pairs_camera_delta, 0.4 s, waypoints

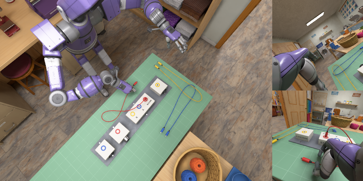R -35 -27 1101, 29 -2 96, 74 63 -22, 10, tips 17 29 107, 18 65 107, 6 43 74, -10 40 66. L 245 -259 968, 38 63 68, -59 -40 70, 96, tips 15 12 123, 21 -106 124, 4 -106 125, -13 -107 122. Base. Camera 1066, -1 -32 -95

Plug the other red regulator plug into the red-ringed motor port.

R: position x=+28 y=-23 z=+27 rotation rx=-0.5 ry=+0.0 rz=+0.0 thumb thumb_x=+0 thumb_y=+0 thumb_z=+0 index index_x=+0 index_y=+0 index_z=+0 middle middle_x=+0 middle_y=+0 middle_z=+0 ring ring_x=+0 ring_y=+0 ring_z=-1 | L: position x=+0 y=+0 z=+0 rotation rx=-0.1 ry=+0.1 rz=+0.0 | base forward=+0 left=+0 turn_left=+0.0
